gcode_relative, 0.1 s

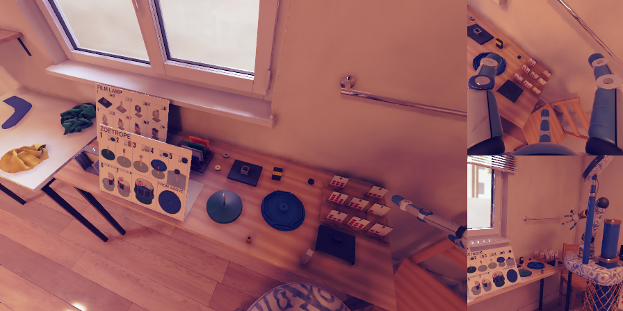R 391 -53 1175, 81 31 -50, 38 -92 4, 142, tips 0 -82 147, 71 41 147, -71 41 147. Base. Head 31 48. Camera 8 191 1546, 57 34 -74, 51 -86 0

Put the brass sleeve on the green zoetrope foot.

M100 (base) -1.4 20.1 0.5
